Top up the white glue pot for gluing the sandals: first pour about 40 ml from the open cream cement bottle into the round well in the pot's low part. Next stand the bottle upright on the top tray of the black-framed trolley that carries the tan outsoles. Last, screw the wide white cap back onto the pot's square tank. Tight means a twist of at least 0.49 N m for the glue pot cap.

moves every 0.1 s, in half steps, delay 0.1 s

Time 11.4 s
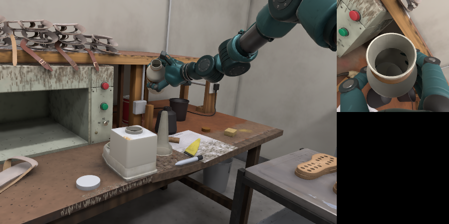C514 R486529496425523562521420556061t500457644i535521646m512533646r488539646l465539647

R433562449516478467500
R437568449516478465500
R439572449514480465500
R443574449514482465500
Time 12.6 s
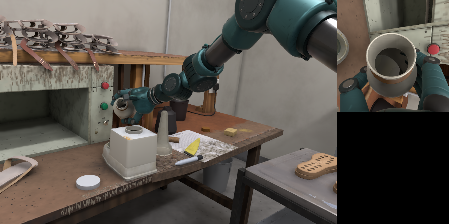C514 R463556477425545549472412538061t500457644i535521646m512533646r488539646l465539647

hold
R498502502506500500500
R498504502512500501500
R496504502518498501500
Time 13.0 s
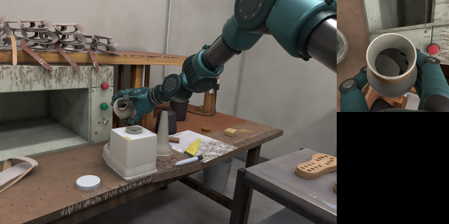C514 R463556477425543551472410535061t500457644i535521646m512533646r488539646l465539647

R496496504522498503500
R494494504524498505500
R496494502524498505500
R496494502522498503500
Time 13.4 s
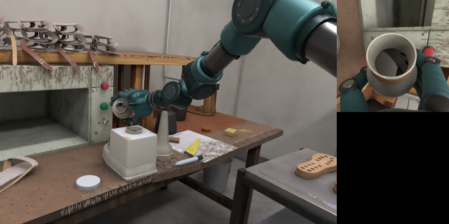C514 R462555478424532556474405520061t500457644i535521646m512533646r488539646l465539647

R496494500522498503500
R496494500520498503500
R498494500514500503500
R498494502508500504500t500533493i500489497r500484498
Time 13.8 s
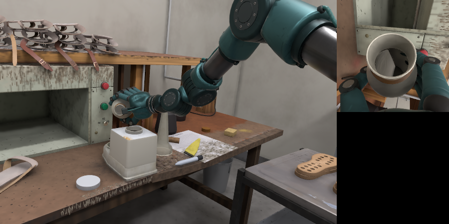C514 R461554478422523559476403507061t500457644i535521646m512533646r488539646l465539647

hold
hold
hold
hold
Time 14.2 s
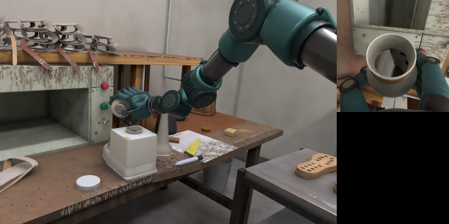C514 R461554478422522559477403505061t500457644i535520646m512533646r488539646l465539647

hold
hold
hold
hold
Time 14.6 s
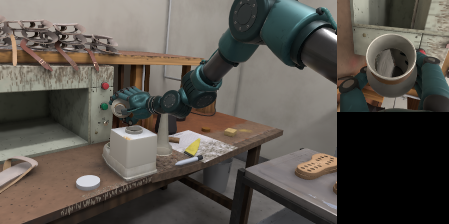C514 R461554478422522559477403505061t500457644i535520646m512533646r488539646l465539647

hold
hold
hold
hold
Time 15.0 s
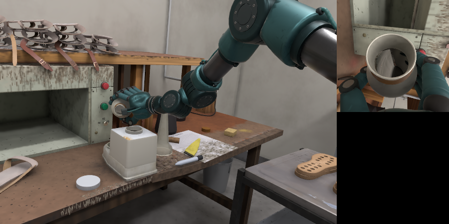C514 R461554478422522559477403505061t500457644i535520646m512533646r488539646l465539647

hold
hold
hold
hold
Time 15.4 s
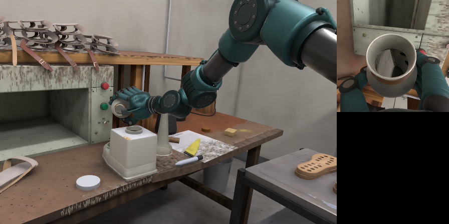C514 R461554479422522559477403505061t500457644i535520646m512533646r488539646l465539647

hold
R500498500502500498500
R500496500506500500500
R500494498506500500500
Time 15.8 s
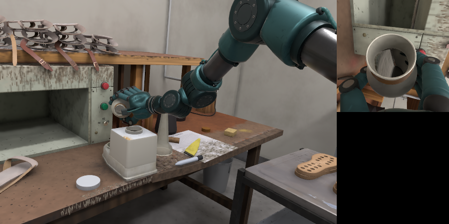C514 R461553479422521559477403504061t500457644i535520646m512533646r488539646l465539647

R500496498506500500500
R500494498506500500500
R500496500506500500500
R500494500506500500500
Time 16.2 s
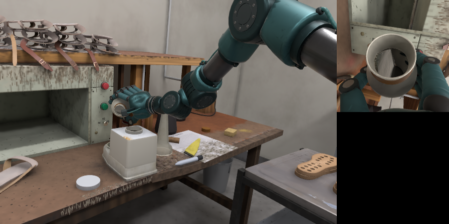C514 R461553478422519560476403500061t500457644i535520646m512533646r488539646l465539647

R500494500508500500500
R500496498
R500496498506500502500
R500496498506500502500
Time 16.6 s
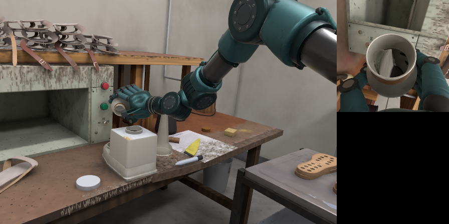C514 R461551478422516561477403495061t500457644i535520646m512533646r488539646l465539647

R500496498506500500500
R500494498506500500500
R500494498506500500500
hold
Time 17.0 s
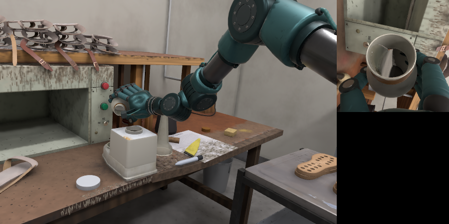C514 R461551478422513562477403491061t500457644i535520646m512533646r488539646l465539647

R500498500502500500500
hold
hold
hold
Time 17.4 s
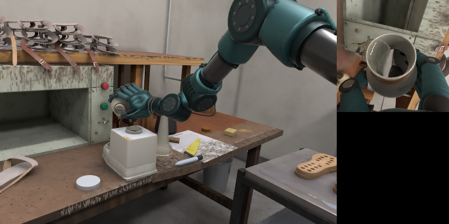C514 R461550478422513562477403491061t500457644i535520646m512533646r488539646l465539647

hold
hold
hold
hold
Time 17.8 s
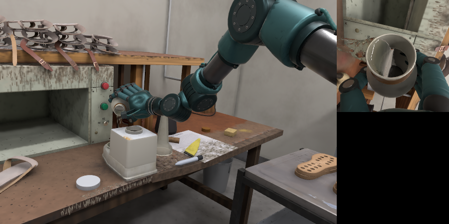C514 R461551478422513562477403491061t500457644i535520646m512533646r488539646l465539647

hold
hold
hold
hold
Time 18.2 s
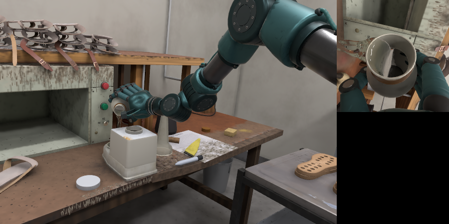C514 R461551478422513562477403491061t500457644i535520646m512533646r488539646l465539647

hold
hold
hold
hold
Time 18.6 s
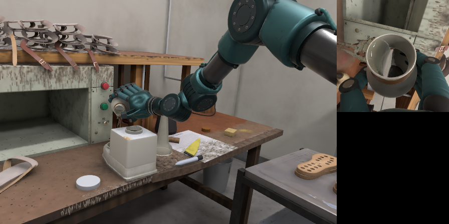C514 R461550478422513562477403491061t500457644i535520646m512533646r488539646l465539647

hold
hold
hold
hold
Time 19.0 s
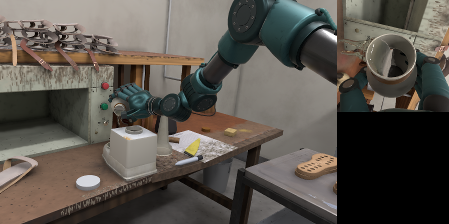C514 R461550478422513562477403491061t500457644i535520646m512533646r488539646l465539647

hold
hold
hold
R500498500502500500500
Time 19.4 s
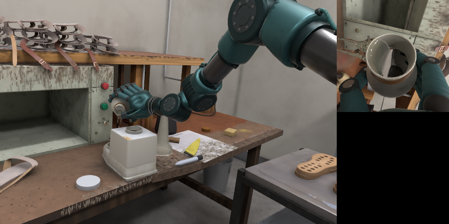C514 R461550478422513562477403491061t500457644i535520646m512533646r488539646l465539647

R500498500504500500500
R500496500506500500500
hold
R500496498504500500500
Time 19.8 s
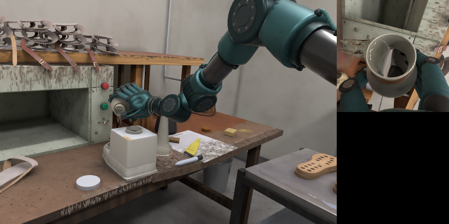C514 R461550478422511562477404488061t500457644i535520646m512533646r488539646l465539647

hold
hold
hold
hold
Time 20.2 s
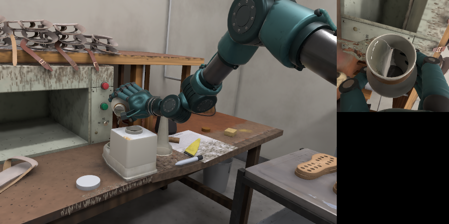C514 R461550477422510562477404487061t500457644i535520646m512533646r488539646l465539647

hold
hold
hold
hold
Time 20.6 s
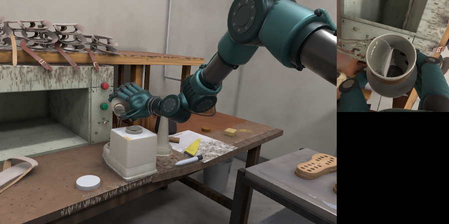C514 R461550477422510562477404487061t500457644i535520646m512533646r488539646l465539647

hold
hold
hold
hold
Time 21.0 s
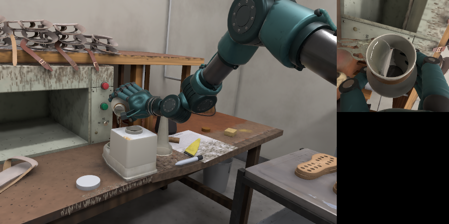C514 R461550477422510562477404487061t500457644i535520646m512533646r488539646l465539647

hold
hold
hold
R502504502492498500500
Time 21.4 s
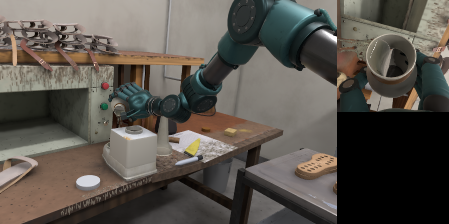C514 R461550477422510562477404487061t500457644i535520646m512533646r488539646l465539647

R502510504484496499500
R502516506474496499500
R500518504466498500500
R500516504460500498500
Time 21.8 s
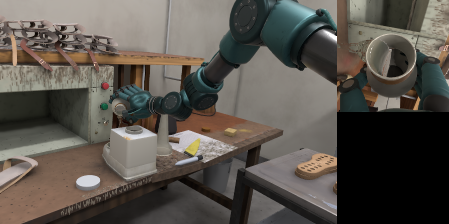C514 R461553478421520558477403502061t500457644i535520646m512533646r488539646l465539647

R500510504458500498500
R502504500458500498500
R504494498458500500500
R514478493460502504500
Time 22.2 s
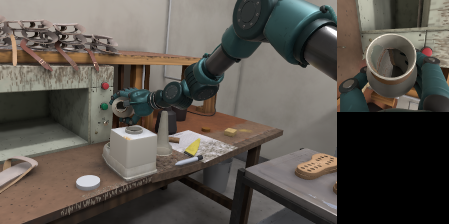C514 R461554478421537549476408531061t500457644i535520646m512533646r488539646l465539647

R528466491463506512500
R545450486469512520500
R561436483473516525500
R569426481477520527500
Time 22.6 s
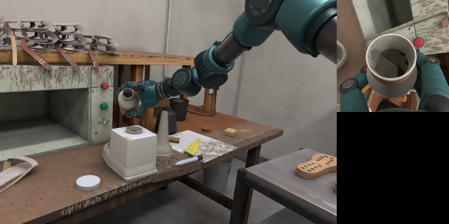C514 R470545476420538546490416553061t500457644i535520646m512533646r488539646l465539647

R573424480477522529500
R569428479477522527500
R573430478477522527500
R579442480477524525500
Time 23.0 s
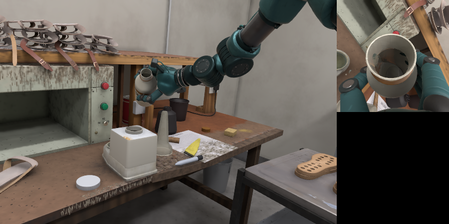C514 R485530471421530553516426565061t500457644i535520646m512533646r488539646l465539647

R585454480477524525500
R593468479477526523500
R599482479475526521500
R609494479475526519500
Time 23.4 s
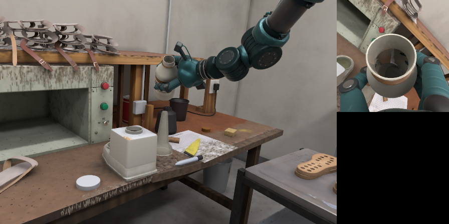C514 R504523467427527562540442571061t500457644i535520646m512533646r488539646l465539647

R613504478475526517500
R613514478477526515500
R611522480477526513500
R609530482477524511500
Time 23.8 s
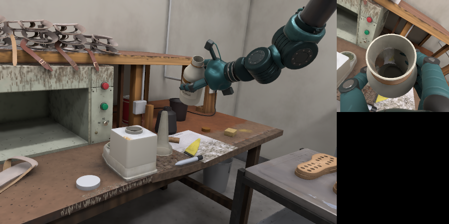C514 R527525463436531570558460571061t500457644i535520646m512533646r488539646l465539647

R609532482478522509500
R609540482478522507500
R605542483480522507500
R607544483480522507500
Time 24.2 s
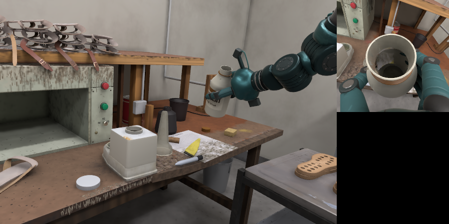C514 R549533460445538575571475565061t500457644i535520646m512533646r488539646l465539647

R603544483480520505500
R605544483480520505500
R603544483480522503500
R605544483480522503500
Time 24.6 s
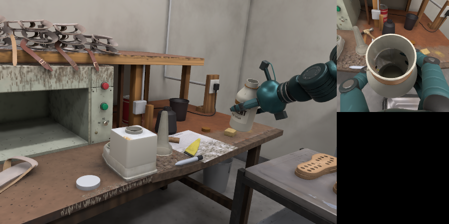C514 R571542456455546576581486557061t500457644i535520646m512533646r488539646l465539647

R603544483480522503500
R605546481478522501500
R601548483480520501500
R587560486484518501500
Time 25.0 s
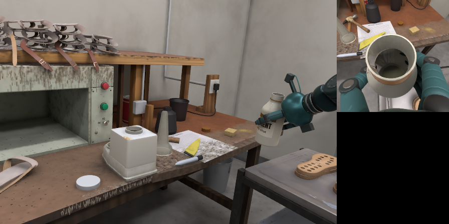C514 R592552452465556575589495545061t500457644i535520646m512533646r488539646l465539647

R570578489486516499500
R542584492
R520576495496504498500
R506556498
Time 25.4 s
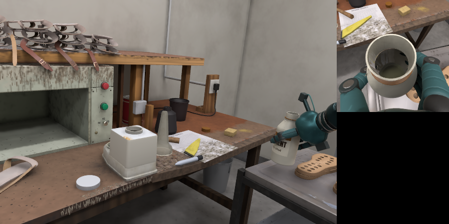C514 R602568451470561573592498539061t500457644i535520646m512533646r488539646l465539647

R500536500
R500526500
R500520500
R500512500
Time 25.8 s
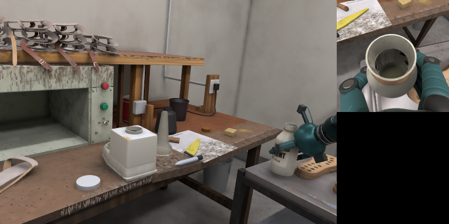C514 R602574451471561573592497539061t500457644i535520646m512533646r488539646l465539647

hold
hold
hold
hold
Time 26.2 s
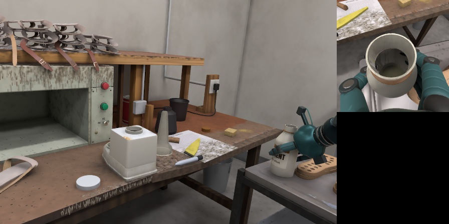C514 R602575451471561573592497539061t500457644i535520646m512533646r488539646l465539647

hold
hold
hold
hold
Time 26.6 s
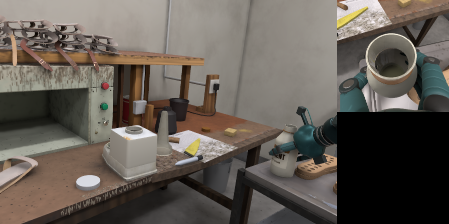C514 R602575451471561573592497539061t500457644i535520646m512533646r488539646l465539647

hold
hold
hold
hold
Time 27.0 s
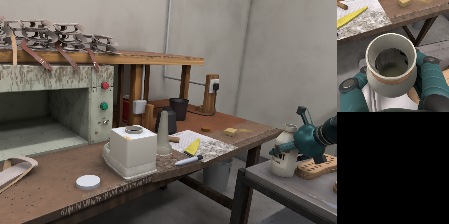C514 R602575451471561573592497539061t500457644i535520646m512533646r488539646l465539647

Rt500531493i500490497m500486498r500485498l500485498
Rt500515498i500495498m500493499r500493499l500493499
Rt500499500i500500501m500500501r500500501l500500501
Ri500501500m500501500r500501500l500501500
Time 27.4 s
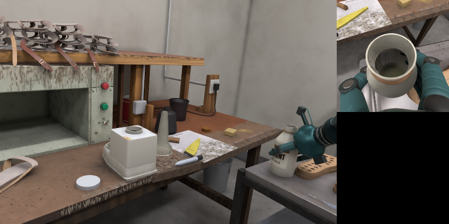C514 R602575451471561573592497539062t500456644i535521646m512534647r488540646l465540647

hold
Rt500500501i500500499m500501499r500500499l500501499
Rt500499500i500501500m500501500r500501500l500501500
Rt500495500i500506500m500506500r500505500l500505500
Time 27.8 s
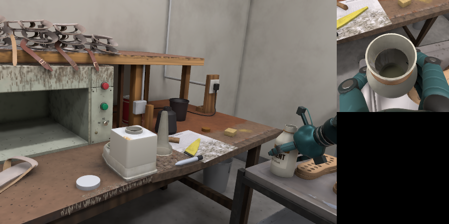C514 R602575451471561573592497539066t500454644i535522646m512535646r488541646l465541647

Rt500492500i500515500m500511500r500510500l500508500
Rt500489500i500523499m500514500r500511500l500510500
R500500500t500489500i500524499m500513500r500510500l500510500
Rt500493500i500518500r500505500
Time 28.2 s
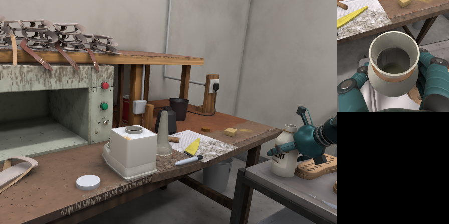C514 R602575451471561573592497539086t500446644i535543646m512549647r488552647l465551647

Rt500497500r500501500l500502500
Rt500501500
hold
hold
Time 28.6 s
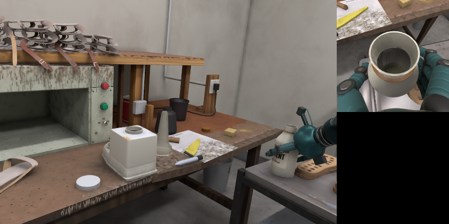C514 R602575451471561573592497539090t500444644i535552647m512552647r488553647l465554647

hold
hold
hold
hold
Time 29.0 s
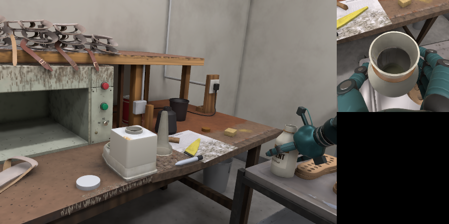C514 R602575451471561573592497539090t500445644i535552647m512553647r488553647l465553647

R503490490t500499500i500501500m500501500r500501500
R509476480i500502500m500502500l500501500
R514458463t500497500i500503500m500503500r500502500l500502500
R518448451t500498500i500502500m500502500r500501500l500501500
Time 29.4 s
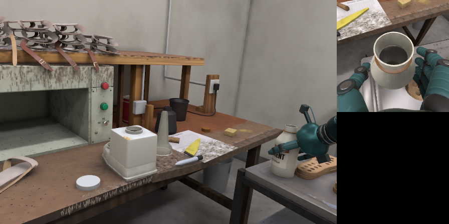C514 R604570447471561573592497539092t500444644i535554647m512554647r488554647l465554647

R519428437500498496500t500496500i500504500m500504500r500504500l500504500
R508416427499492490500
R475418431501476476500t500497500
R435432445500462462500t500499500i500501500m500501500r500501500l500500499
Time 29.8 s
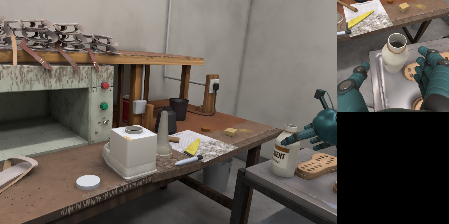C514 R604555433471563572589490545098t500441644i535557647m512557647r488557647l465557647

R408448461502452454500
R398458471502448452500i500499500m500499500r500499500l500499500
R397464475502444452500
R397464477502444454500t500501500r500498500l500499500
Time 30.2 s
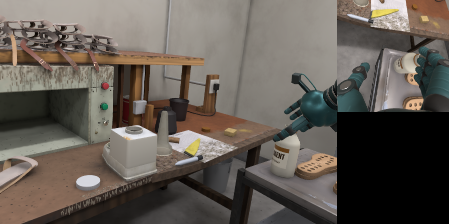C514 R585546426470572562559463572098t500441644i535557647m512557647r488557647l465557647

R399464477502444456500t500502500i500501500r500499500
R399464477502442458500t500506501i500499500m500498500r500498500l500497500
R397468479502440458500t500501500i500498500l500499500
R397474481502440460500t500504500r500498500l500498500
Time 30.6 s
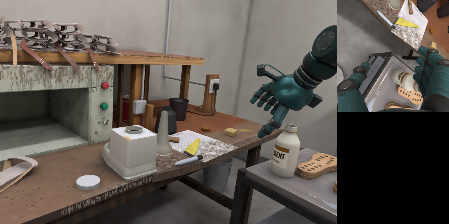C514 R564539421470580551513450586094t500444645i535557647m512556647r488556647l465555646

R395478481502440462500t500499500i500499500m500499500l500499500
R393482481500438464500
R391486483500436466500t500504500i500498500m500497500r500497500l500497500
R391490485500436468500t500500499i500499500m500499500r500498500l500499500
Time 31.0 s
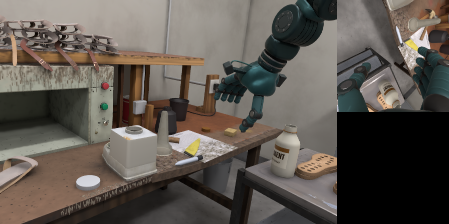C514 R542535417472588539463452580092t500444645i535555647m512555647r488554647l465554646

R391494487500436470500t500501500r500499500l500499500
R389498488500436470500t500505500i500498500m500498500r500498500l500497500
R389504490501436472500t500499500i500499500r500499500l500499500
R387508490499434474500t500499500m500499500
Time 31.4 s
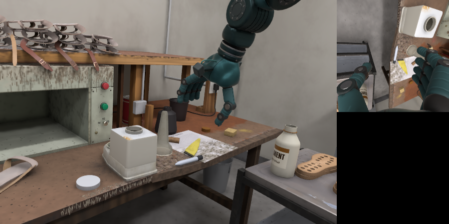C514 R520535414477593528423465553088t500446645i535554647m512553647r488552646l465551646

R385512492499432476500t500504500i500498500m500498500r500497500l500497500
R388514494499432478500t500500499i500499500r500498500l500499500
R386520494497432478500t500500499m500499500r500499500
R384522496497432478500t500505500i500498500m500497500r500498500l500497500
